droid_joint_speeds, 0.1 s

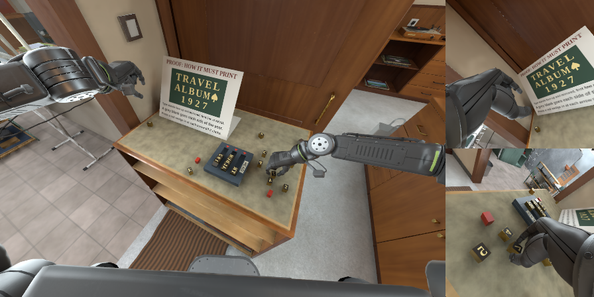R joints 97 60 -122 110 117 -37 -53, 437 -180 36, 0 1 -100, 13 99 1, 14, tips 13 21 104, 13 58 105, 5 36 62, -8 34 55, -18 33 50. L joints 128 72 -113 126 49 -59 68, 541 267 315, 47 -1 -88, -88 0 -47, 20, tips 12 -17 105, 12 -61 106, 5 -37 62, -8 -34 55, -18 -33 50. Torso joints 731. Base. Camera 131 4 537, 65 3 -76, 5 -100 0

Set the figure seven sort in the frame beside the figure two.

[0.00, 0.00, 0.00, 0.00, 0.00, 0.00, 0.00, 0.90, 0.001, 0.016, 0.001, 0.001, -0.014, -0.001, 0.000, 0.000, 0.000, 0.000, 0.000, 0.000, 0.000, 0.000, 0.000, 0.00, 0.00, 0.00, 0.00, 0.00, 0.00, 0.00, 0.76, 0.000, 0.000, 0.000, 0.000, 0.000, 0.000, 0.000, 0.000, 0.000, 0.000, 0.000, 0.000, 0.000, 0.000, 0.000, 0.000, 0.000, 0.000, 0.00]
